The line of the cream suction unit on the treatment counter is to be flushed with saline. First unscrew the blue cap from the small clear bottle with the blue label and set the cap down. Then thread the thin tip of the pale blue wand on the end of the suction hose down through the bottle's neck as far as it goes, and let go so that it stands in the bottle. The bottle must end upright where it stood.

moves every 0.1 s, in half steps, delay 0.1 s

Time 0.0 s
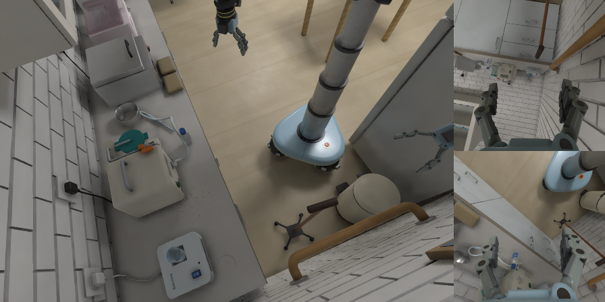C562 R483662453501600501592500461104e473570523 L625685338417551477534513407104e696639425

hold
R500502500e500502500 L500502500
R500508500e500510500 L500508500e500510500
R500518500e500518500 L500518500e500520500
R500528500e498526499 L500528500e500528500
R502538501e500538500 L500536500e500538500
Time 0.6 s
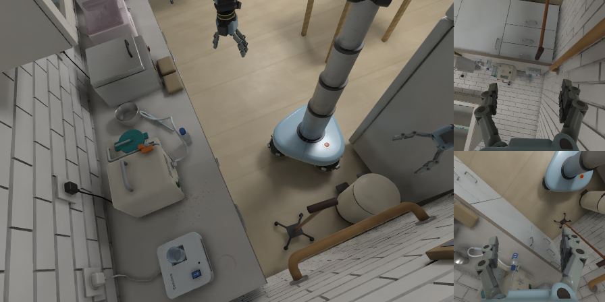C562 R483665453501600501592500461104e473572524 L625687338417551477534513407104e696641425

R500544500e505562507 L500544500e500542500
R501552498e519606524 L500552500e496546500
R500554500e520606522 L500552500e496546500
R502548501e509568509 L501546503e499544502
R500540500e500542500 L502542501e502542501
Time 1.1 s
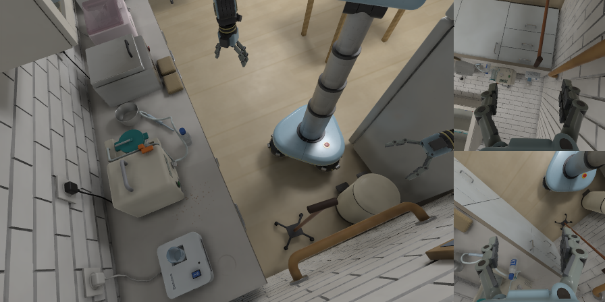C562 R483678453501600501592500461104e476592527 L625700338417551477534513407104e695652425

R501540498e500544500 L500542500e500542500
R500544500e494526494 L500542500e500542500
R500546500e487504486 L500544500e500544500
R501544498e491522491 L502546501e500544500
R503544499e510576507 L500546500e500546500
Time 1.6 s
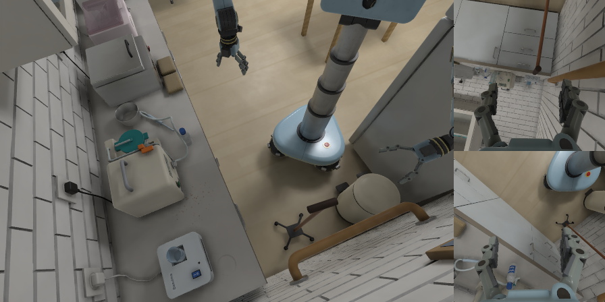C562 R483689453501600500592500461104e475600526 L625712339417551477534513407104e695664425

R503542499e510576510 L500542500e500542500
R502540501e504554502 L500538500e500540500
R500540500e499536497 L502538501e503540499
R500544500e500546500 L502540501e502542501
R502542501501500498500e499542497 L500540500e502542501
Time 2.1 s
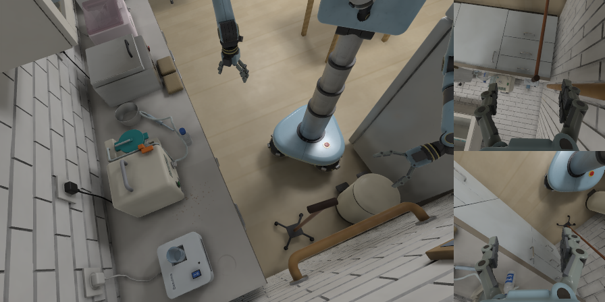C562 R484701453501600501592500461104e476615527 L625723339417551477534513407104e695675425

R501542503e497540496 L500540500e500542500
R499542502e500544500 L500540500e500542500
R502540501502500501500e499538497 L500538500e502540501
R502544501e501546498 L500542500e500544500
R501546503e499544497 L502544501e502544501
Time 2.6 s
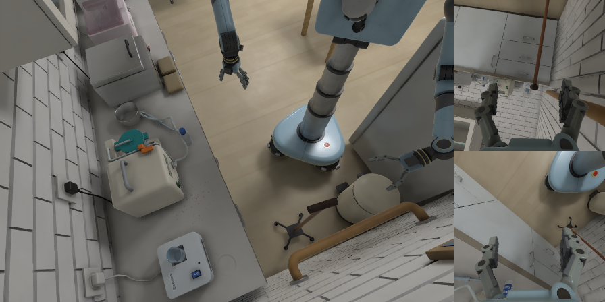C562 R484712453501600502592500461104e476626526 L625734339417551477534513407104e695686425

R501546503501500498500e500546500 L500542500e500542500
R501542503e499542497 L500540500e500540500
R502540501e499538497 L500538500e501540498
R499538502502500501500e495526493 L500534500e504538500
R501532503e468450458 L500526500e509540500
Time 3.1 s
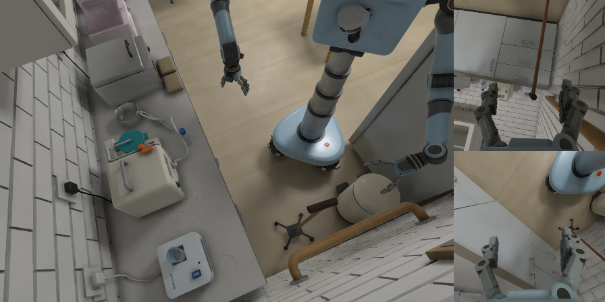C562 R484724453502600503592500461104e476637526 L625745339417551477534513407104e695697425

R502522501501500498500e470442459 L500518500e507530499
Re487474477 L500510500
hold
hold
hold
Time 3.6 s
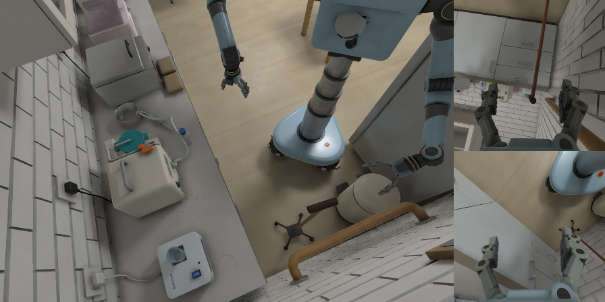C562 R484727454502600504592500461104e472631520 L625748339417551477534513407104e697703425

hold
R487488486498518504460e504514509
R470474470494540506460e507530513
R454458455491564509460e513552514
R446446444488578509460e518578509
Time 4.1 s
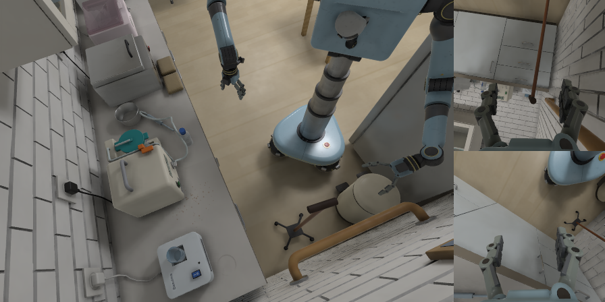C562 R480724449500600501583501444085e472634521 L625748339417551477534513407104e697703425

R441440436485586510471e520590497
R438442435482588508500
R436444434482586504500
R436448434481586501500
R439454435480588498500
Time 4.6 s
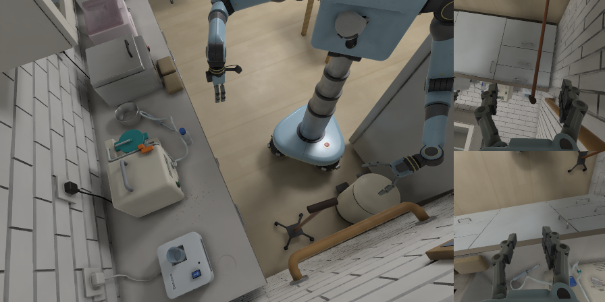C562 R464709432491599491520493402050e477655518 L625748339417551477534513407104e697703425

R442462439480588494500
R443470442485588490500
R446478444488588484500
R451486444492588482500
R452490447497588480500
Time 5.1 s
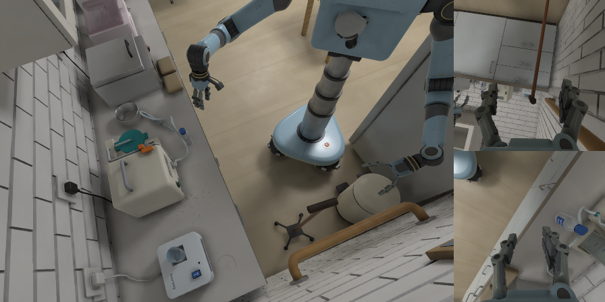C562 R450700416492599486443484420050e480672496 L625748339417551477534513407104e697703425

R450494446500588479500
R449496443501588482500
R447496442502588483500
R445496441505590487500
R446496444509590491500
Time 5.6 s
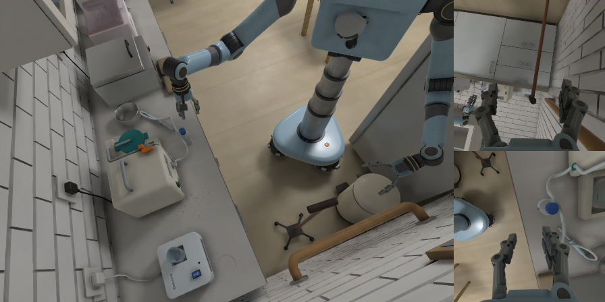C562 R436699401502600491401500486050e483670467 L625748339417551477534513407104e697703425

R451498448512586495500
R464496462511568501500
R477496476509548505500 L502498501
R486498488504526505500
R494500494503510504500
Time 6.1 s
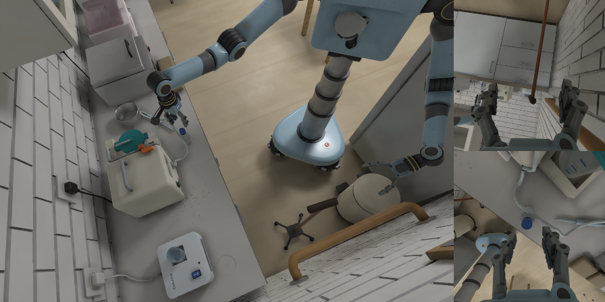C562 R427698390502600500411502545050e485650444 L625748338417551477534513407104e697703425

R498500499501502503500 L500500500
R499500502
hold
hold
hold
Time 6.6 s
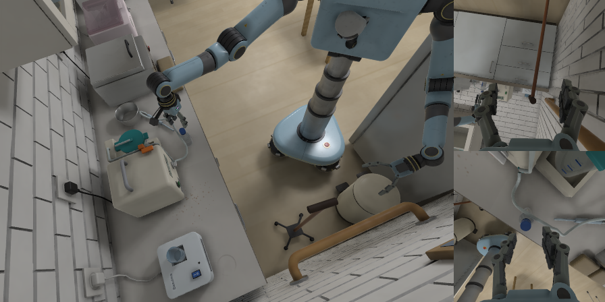C562 R427698390500600500412500547050e485649443 L625748338417551477534513407104e697703425

R502512492
R503524486
R504536484
R504540488499500502500
R501538494
R500532500
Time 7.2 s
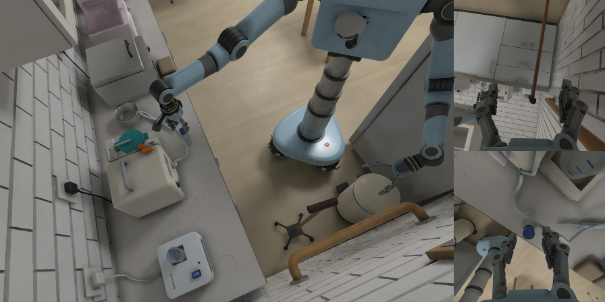C562 R427705387500600500411500546050e487647440 L625748338417551477534513407104e697703425

R500516500
hold
hold
R499498502500500500460
R499498502500500500460
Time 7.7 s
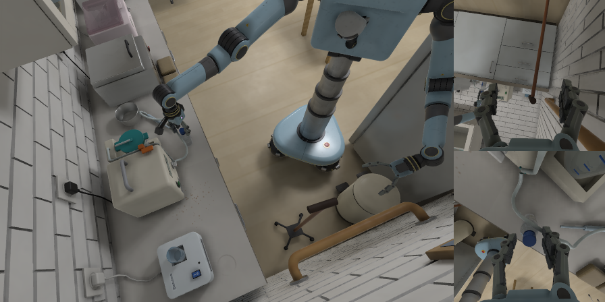C562 R427709387500600500411500546050e487647440 L625748338417551477534513407104e697703425

R500498500500500500460
R500500500500500500461
hold
hold
hold
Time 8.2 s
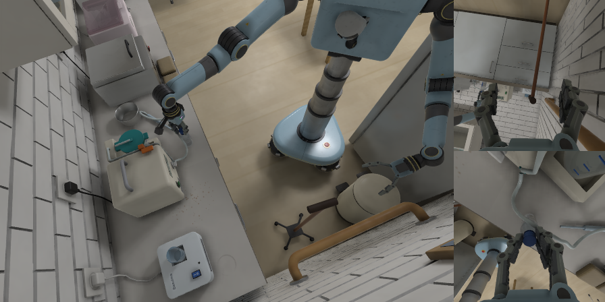C562 R427709387500600500411500546025e487646439 L625748338417551477534513407104e697703425

hold
R505484503 L491498509512498502476
R514468503 L479500518528494506500
R536466497500496496500 L468498526543492509500
R559472487501492494500 L461500534554490509500
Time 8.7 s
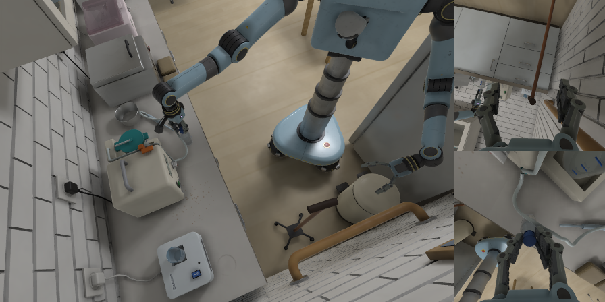C562 R428706387499600500411500547024e487651441 L623748340417552480536523409093e695703425

R578486474502488492500 L459500537559490509500
R585498469501486489500 L458498536560488507500
R588506463499486488500 L458498536559488505500
R588510463497486489500 L456498535560488503500
R587516461495486493500 L456498531560488503500
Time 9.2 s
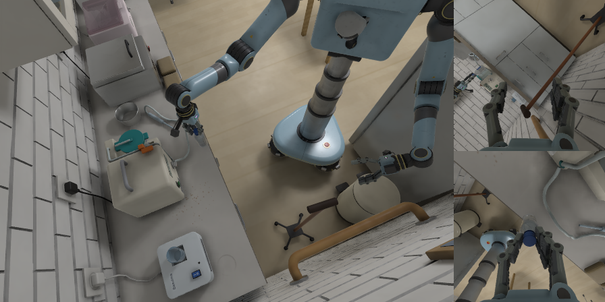C562 R447703381506600500407505537024e493662441 L612748349414551498541567438080e687706424

R584520461494486494500 L455498528560486503500
R583524463493486492500 L454498525559486500500
R582528467493486492500 L455498524558486497500
R581530471495486493500 L454496518558484497500
R584532475497488494500 L453498516558482497500
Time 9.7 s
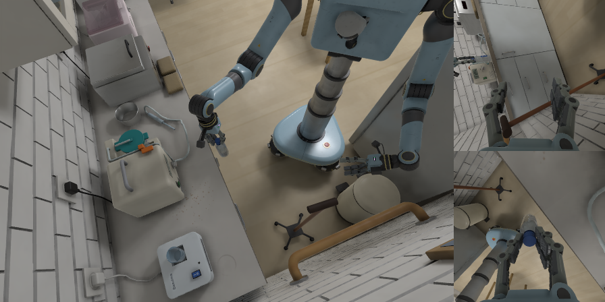C562 R469709371512599496404513525024e503672439 L600748357413547514545588487080e676708422

R586532476498488492500 L448496513558482497500
R586532480499488493500 L447496510558484497500
R585532482499488493500 L449496506557482495500
R585532485499488493500 L450498505557482495500
R586532487499486493500 L450498505557482495500
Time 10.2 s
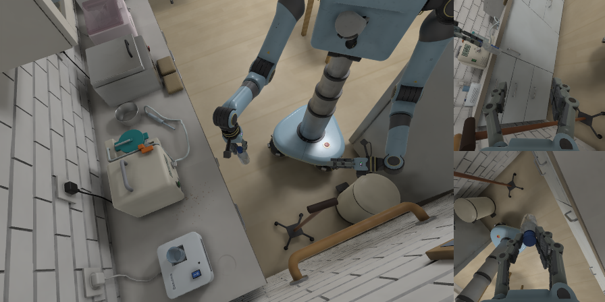C562 R492718366519598496403519514024e516681437 L586747360411539523545579541080e664708418

R585532489499486493500 L449496502557482495500
R586532492500488491500 L444496502557482495500
R586532496502488492500 L442496503558482497500
R587532499502488492500 L444498504558482497500
R588532502503488490500 L444496502557482495500
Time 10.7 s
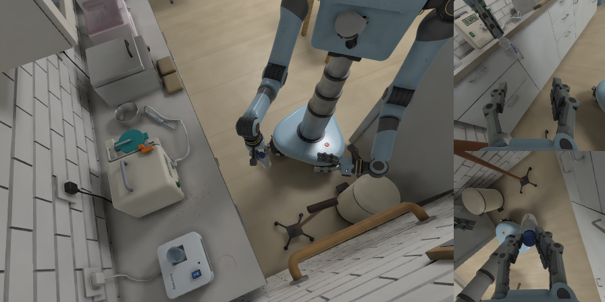C562 R515727363525597499403525502024e529687436 L571747360408529527538543582080e653705414

R585530503502488492500 L447496501557484495500
R580528504501488494500 L454498500555484495500
R564520503500490496500 L465498502546488495500
R544512503502492496500 L477496501534492496500
R521506502 L487498500517496498500
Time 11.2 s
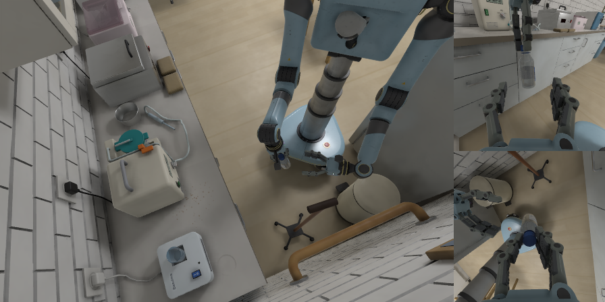C562 R536734364531595503405531493024e543691437 L559747361405519526526495597080e644702410

R508502502
hold
L502498501
L502498501500500500500
L496500503
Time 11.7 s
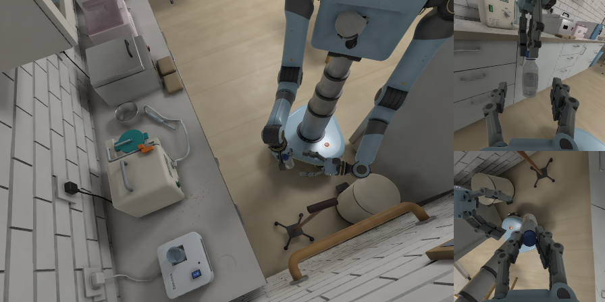C562 R539735364532595505406532491024e544691436 L557746361405518526524488596080e643701410

L480506507
L458514514500500500480
L442518519
L437520520
L444518515
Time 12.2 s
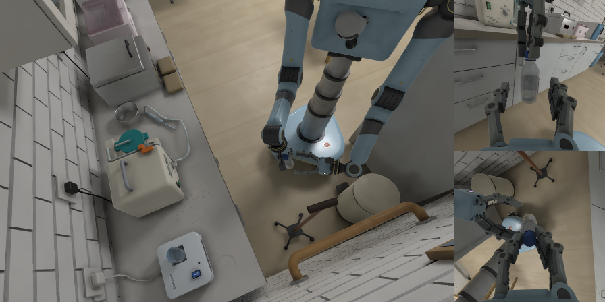C562 R538735364532595505406532491024e544691436 L549749363405517526524487596068e637699408

L457514513
L477508508
hold
hold
R500498500 L501500498500500500476
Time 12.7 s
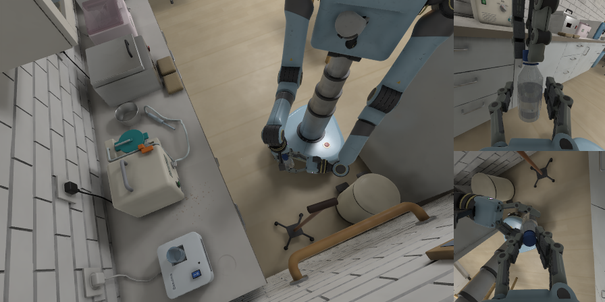C562 R538735364532595505406532491024e544691436 L540752366405518526524487596060e630693402

hold
hold
hold
hold
hold
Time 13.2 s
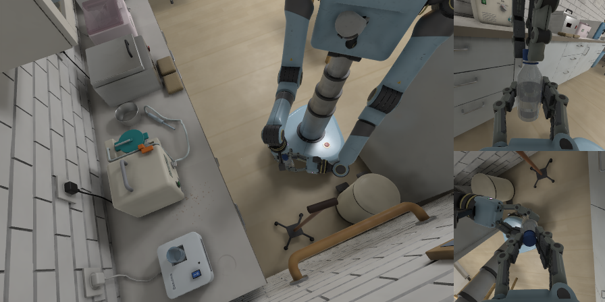C562 R538735364532595504406532491024e544691436 L540752366405518526524487596042e630692401

hold
hold
R501498503494478499500
R499498502485452499500
R501498503477426497500
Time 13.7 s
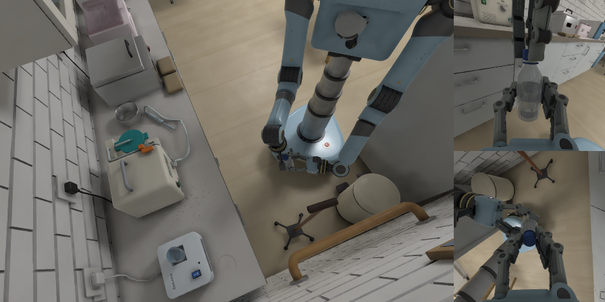C562 R538735364532595504406532486024e544691436 L540752366405518526524488596042e630692402

R501498503471408496500 L502498501
R500498500468398496500
R499498502468396496500 L502498501500500500500
R499498502465396497500
R499500502465396497500
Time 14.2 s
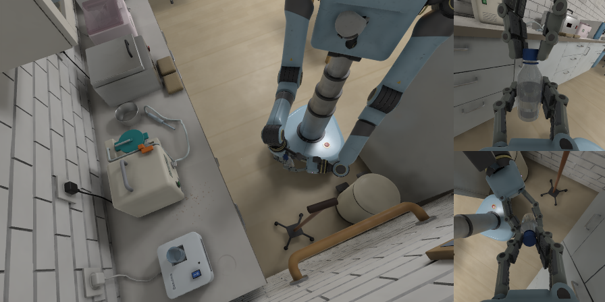C562 R538735364532595505450521416024e544691436 L540752366405518526524487596042e630692402

R500498500465396497500
R498498499467394498500
R500500500465394497500
R500500500465396497500
R500500500467398498500
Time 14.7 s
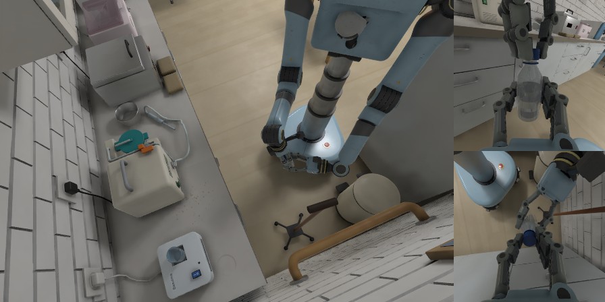C562 R538735364532595504541490409024e544691437 L540752366405518525523487596042e630693402

R498498499467402498500
R500498500473418499500
R500500500480440498500
R500500500488466501500
hold
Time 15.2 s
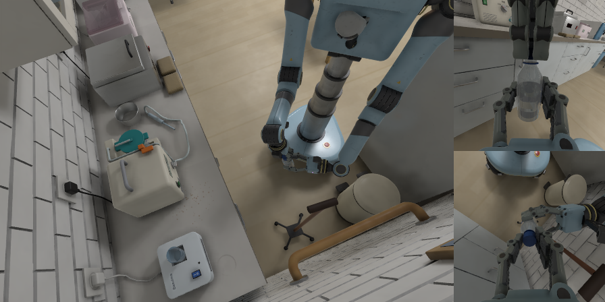C562 R538735364532595504590471469024e544691437 L540752366405517525523487596042e630693402

hold
hold
L499500502498500499526
hold
hold
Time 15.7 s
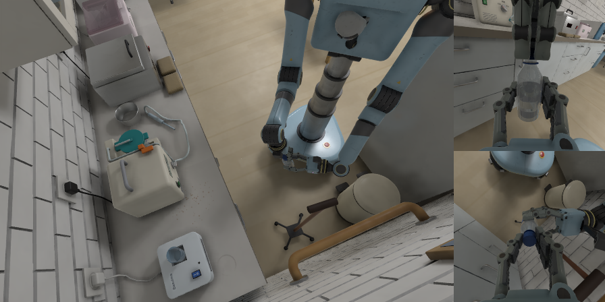C562 R538735364532595504592470475024e544691437 L540752366405517525523487596043e630693402

hold
hold
hold
R490492501498502499500 L509496496
R471484503496508503500 L524490493
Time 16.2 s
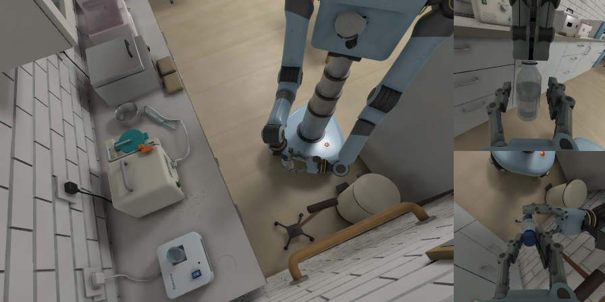C562 R538735364531595504592471475024e545691437 L540752366405518525523488596068e630693403

R444472506492514507500 L541486491
R423462513488518509500 L551484489
R410456515487518511500 L557478492
R406456518489520512500 L557476499
R407454520491520513500 L558470511
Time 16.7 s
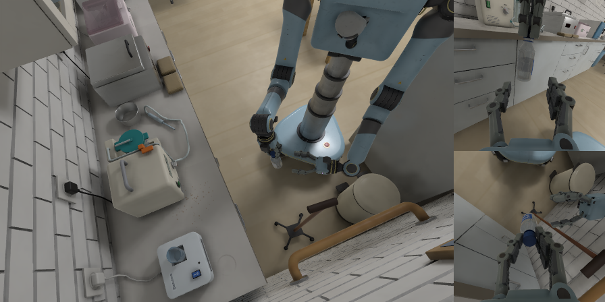C562 R523727366525597493590474465024e536694441 L550749363405518525523488597068e639700410

R408454523492518511500 L556464526
R407454525492518511500 L552460539
R408454528492518511500 L548460546
R409456530494518511500 L542462545
R408458532498518512500 L534470539
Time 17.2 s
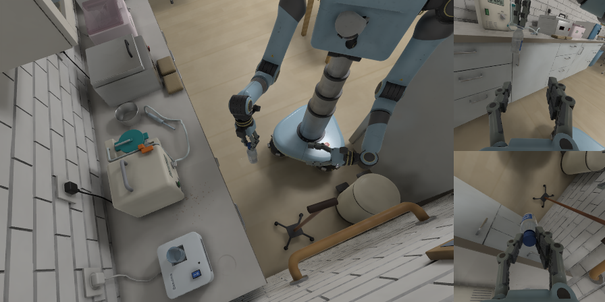C562 R498716372513597481585480452024e520693449 L565739370405519525523488597068e651708425

R407462534500518513500 L521480525
R407466538501520514500
R408472544503522515500 L502496501502502501500
R410476549508522515500 L500498500
R422480549509520512500
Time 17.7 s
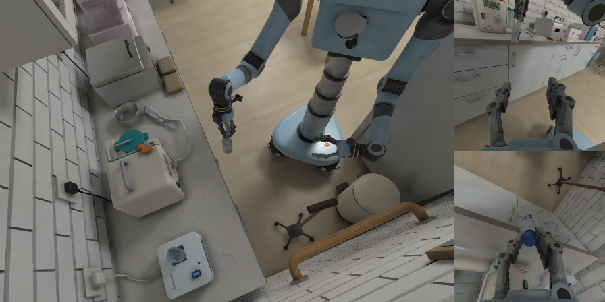C562 R473707381498598481577490437024e504687457 L570735375405518525523487596068e655710432

R444484540511516508500
R467490528509510505500
hold
R498498504502502501500
hold
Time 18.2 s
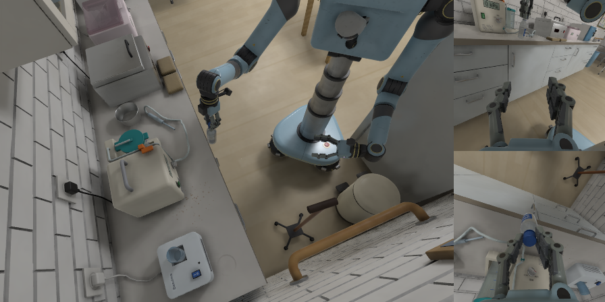C562 R460704390489599489570499428024e498684460 L570735375405518526524487596068e655710432

hold
hold
R487498516500502500500
R469496536503506499500
R449494557504512497500
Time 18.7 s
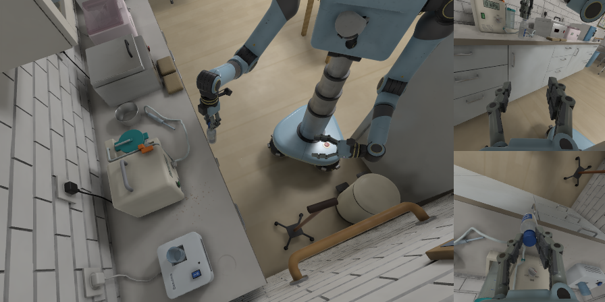C562 R459704391489599489569500427024e497683461 L570735375405518526524487596068e655710432

R438494569506514497500
R433494578506516497500
R432494579505516498500
R432494575505516498500
R430496571505516496500
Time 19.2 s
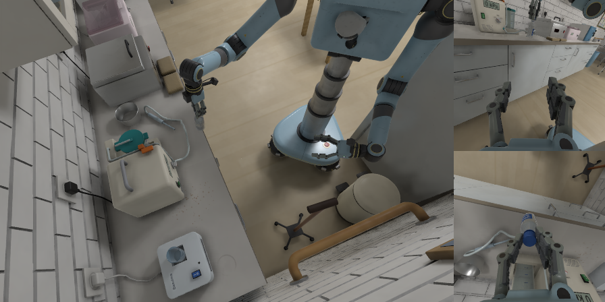C562 R443703409491599495559502419024e486677475 L570735375405518526524487596068e655710432

R426500565504516493500
R427502559503518490500
R434508551502516492500
R444514540501514494500
R467520523
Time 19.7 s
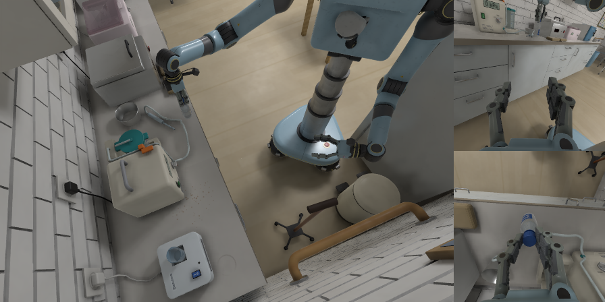C562 R425704425498600499547500412024e478667482 L570735375405518526524487596068e655710432

R489522508500502500500
R501522498
R503518499500500500500
R500510500
hold
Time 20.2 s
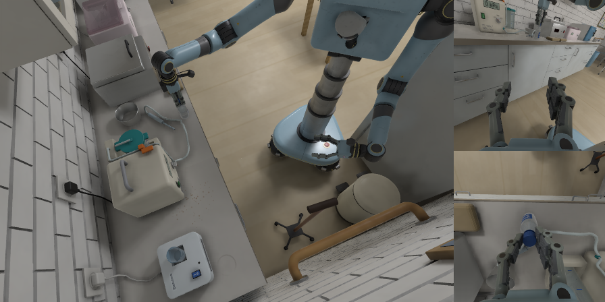C562 R420709428500600500544500410024e478667481 L570735375405518526524487596068e655710432

hold
R502508501502476501500
R502508501502450501500
R502508501502424501500
R500508500502406501500
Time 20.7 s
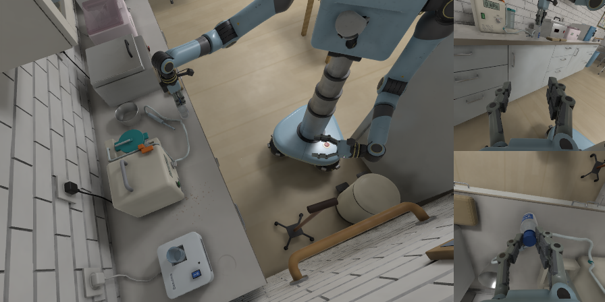C562 R420709428499600499558500419024e478667481 L570735375405518526524487596068e655710432

R500508500504396502500
R500508500504394502500
R500508500504394502500
R500508500504394502500
R502508501503394504500
